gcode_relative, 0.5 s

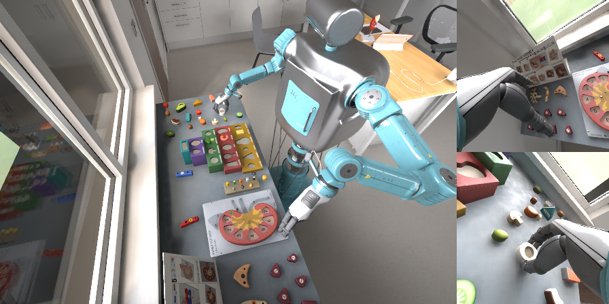R 286 -491 24, 0 0 -100, 97 -24 0, 37, tips 15 20 124, 24 72 126, 6 72 125. L 458 406 374, 0 0 -100, -96 -26 0, 96, tips 15 12 123, 21 -106 124, 4 -106 125. Base. Camera 731 551 1032, -25 -56 -79, -89 46 -4

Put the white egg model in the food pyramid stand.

T1 G91 G1 X20.3 Y53.8 Z47.4 A0.3 B0.3 C15.4 S22.0
T1 M100 (index) 0.6 -1.8 0.2
T1 M100 (middle) 0.0 -2.4 -0.1
